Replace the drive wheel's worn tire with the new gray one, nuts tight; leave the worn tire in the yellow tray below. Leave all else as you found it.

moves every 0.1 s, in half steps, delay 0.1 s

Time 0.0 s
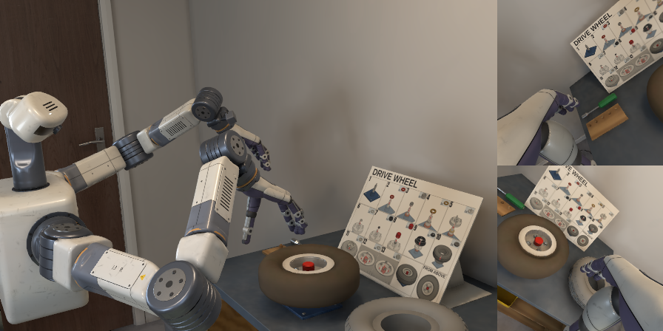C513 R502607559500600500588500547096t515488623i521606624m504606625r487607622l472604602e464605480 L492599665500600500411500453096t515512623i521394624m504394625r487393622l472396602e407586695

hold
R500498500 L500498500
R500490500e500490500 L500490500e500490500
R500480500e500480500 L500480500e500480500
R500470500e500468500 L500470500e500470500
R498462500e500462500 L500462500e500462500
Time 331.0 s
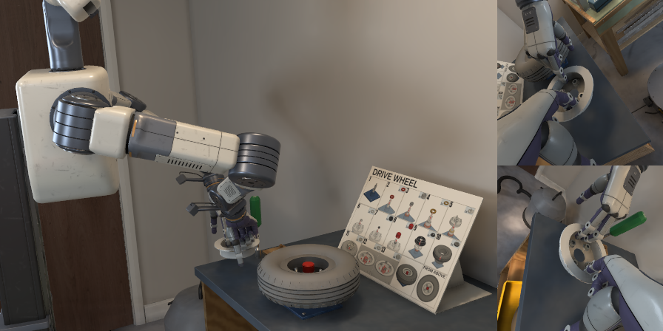C513 R487649637515598490508509599061t515495624i515599625m506544575r490540566l478539559e497562546 L471649679495600506450492587088t515505624i524401625m506401625r490460566l479461560e400561731

R562444429 L550442443e551486493
R564448428 L552446441i500510502m500509501
R567456422e504434429 L556456436
R572466419 L561466433m500509500
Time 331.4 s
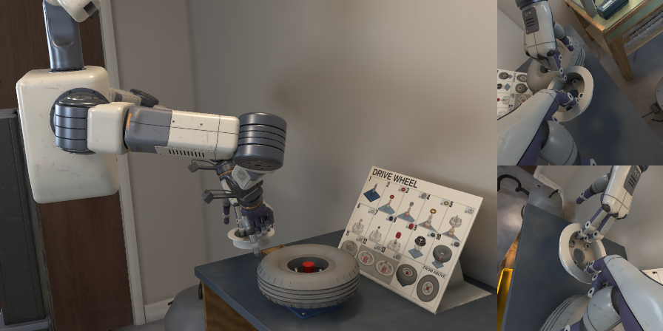C513 R498639624515598490508509599061t515495624i515599625m506544575r490540566l478539559e499550533 L482639666495600506450492587088t515505624i524401626m506402626r490460566l479461560e412560729

R576478414i497484502 L564478430
R579488411 L567488424i499510501
R582494407 L569494423
R582496407i497483502e483480436 L569496423e582506447
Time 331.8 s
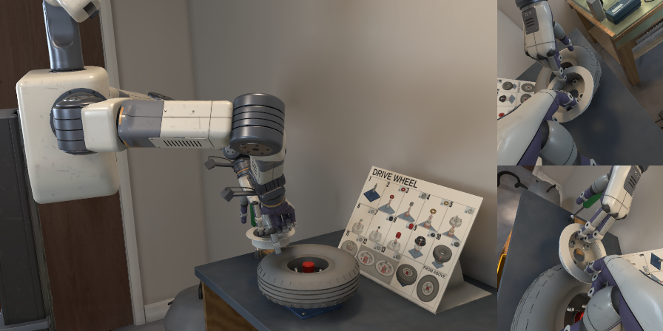C513 R512636609515598490508509599061t515495624i515599625m506544575r490540566l478539559e498541521 L496636651495600506450492587087t515505624i523402625m506402625r490460566l479461560e429563720

R579496411e480500433 L566498426
R573500416e476518432 L561500431
R565506424 L552504441i500509501
R553510437 L541510455
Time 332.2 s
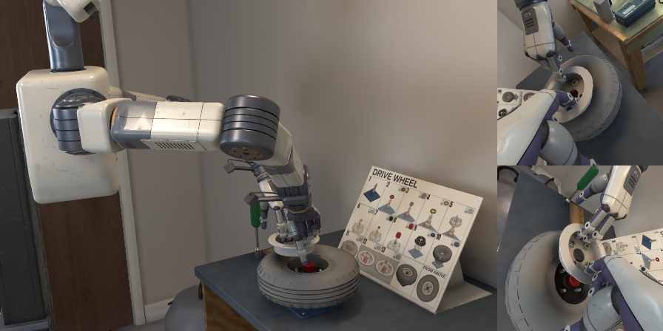C513 R525636594515598490508509599060t515495624i515598625m506544575r490540566l478539559e494543509 L509635635495600506450492587088t515505624i523402625m506402625r490460566l479461560e444564708

R541514455 L528516470m500508500
R527518468 L516520486i500510502
R518516480 L507518496
R512512486 L501514502
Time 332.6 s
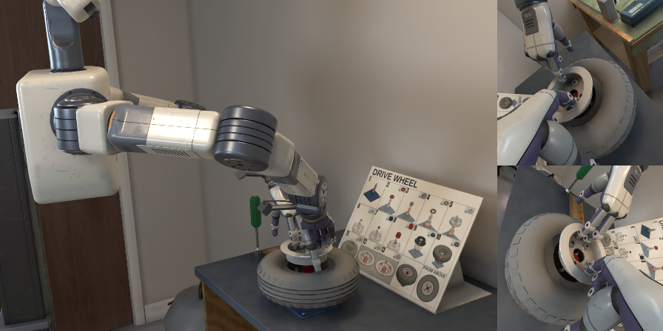C513 R530639588515598490508509599060t515495624i515598625m506544575r490540566l478539559e492546506 L514639630495600506450492586088t515505624i524401625m506402625r490460566l479461560e448567702

R509508490 L499510506
L496506507
Ri498484502
Li500510502m499507500
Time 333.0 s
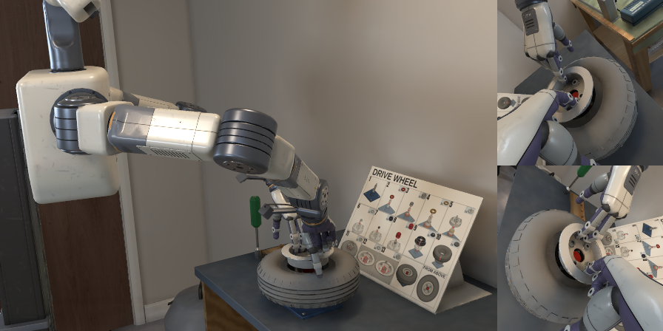C513 R530640588515598490508509599060t515495624i515598625m506544575r490540566l478539559e492547506 L514640630495600506450492586088t515505624i524401625m506402625r490460566l479461560e448567702

hold
hold
R506500491498504500500 L496502509
R504502491 L498504510
R504504491498506500500 L498506510500502500500
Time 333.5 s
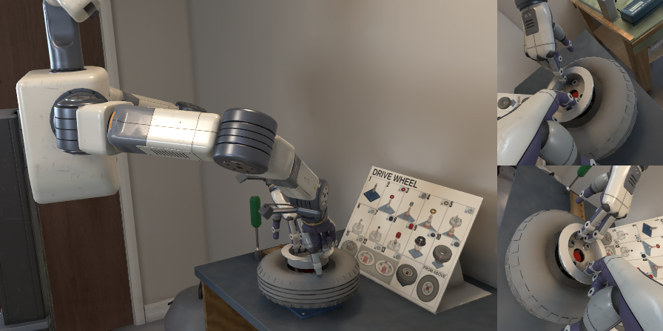C513 R530640588515598490508509599060t515495624i515598625m506544575r490540566l478539559e493547507 L514640630495600506450492586088t515505624i524401625m506402625r490460566l479461560e448568702

R504506491498508500500 L498508510500504500500i500511501
R504506491 L498510510500504500500m500508500
R504506491497506497500 L498510510500504500500
R504508491 L498512510
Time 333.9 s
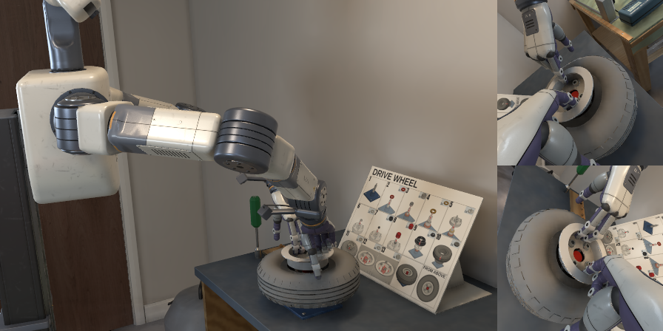C513 R529641588514598489510510599060t515495624i515598625m506544575r490540566l478539559e493547507 L514641630496600506452493588088t515505624i524402625m506402625r490460566l479461560e448569701

R506508491 L498512510
R506508491 L496510507
R506506491 L496508507501500502500
R506504491
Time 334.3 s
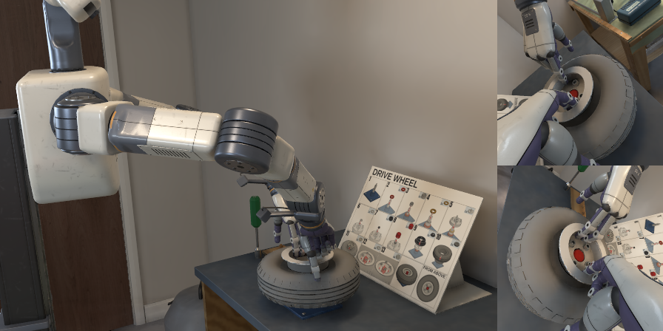C513 R529642588515598488511510599060t515495624i515598626m506544575r490540566l478539559e493547508 L514643630496600505453493588088t515505624i524402625m506402625r490460566l479461560e448570701

hold
Li501511502
hold
hold
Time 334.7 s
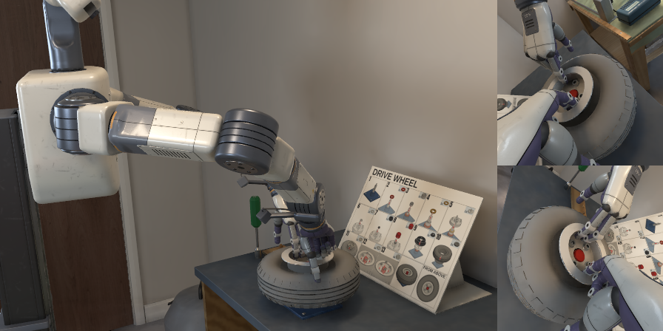C513 R529643588515598488511510599060t515495624i515598626m506544575r490540566l478539559e493547508 L514643630495600505453493588088t515505624i524402625m506402625r490460566l479461560e448570700

Ri497484501
R509502490 L496504507i500511502m500507501
R509504490498502500500 L496506507502498500500
R511506490498500500500 L494508507i499511502
